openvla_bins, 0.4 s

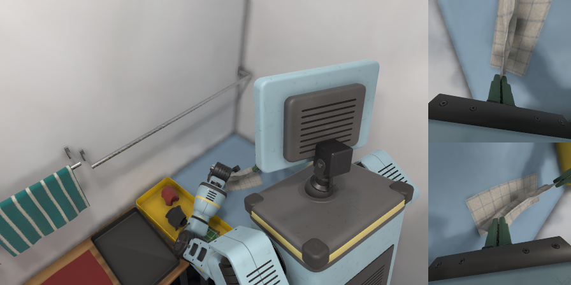R 208 135 1343, -53 62 57, -83 -25 -49, 2. L 9 180 1288, -10 27 96, 14 96 -26, 2. Base. Camera 1099, 2 -72 -70

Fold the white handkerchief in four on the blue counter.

130 141 131 131 124 121 7 130 140 131 125 128 128 7 128 128 128
